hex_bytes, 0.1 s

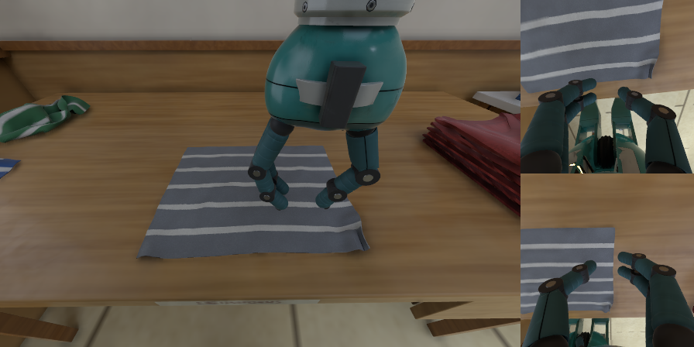R 144 157 337, 0 100 -1, 100 0 3, 30, tips 0 -24 146, 12 23 147, -12 23 146. L 48 150 132, 0 100 -1, 99 0 -17, 30, tips 0 24 146, 12 -23 147, -12 -23 146. Base. Head 0 42. Camera 1050, 0 67 74, 100 0 0

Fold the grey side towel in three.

82E808832800800800C2A8008008008008008008008008008208C78438087F87B3C18800800800800800800800800800800800800800800
